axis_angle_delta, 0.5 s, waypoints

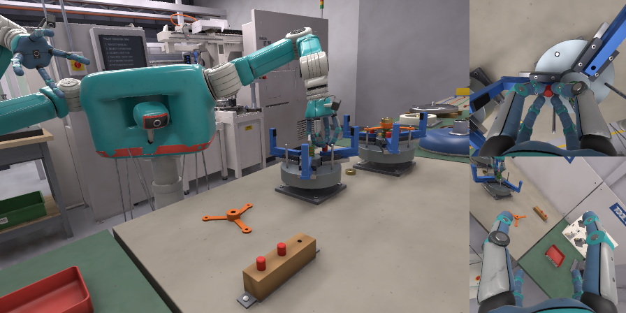R 368 -80 399, 40 79 -46, 85 -51 -15, 126, tips 0 -73 123, 72 0 123, 0 72 123, -72 0 123. L 227 565 138, 9 12 -99, 86 -52 1, 18, tips 0 16 122, 15 0 123, 0 -15 122, -16 0 122. Base. Camera 982 368 330, -96 -8 -27, -6 99 -9

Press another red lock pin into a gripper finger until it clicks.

right position: 0.0 0.0 0.0
left position: 3.7 -1.7 6.5; rotation: -0.20 -0.36 0.91 3.1; gripper: 3.4; thumb: 0.0 0.7 0.1; index: 0.9 0.0 0.1; middle: 0.0 -0.8 0.1; ring: -0.8 0.0 0.1
base: 0.0 0.0 0.0
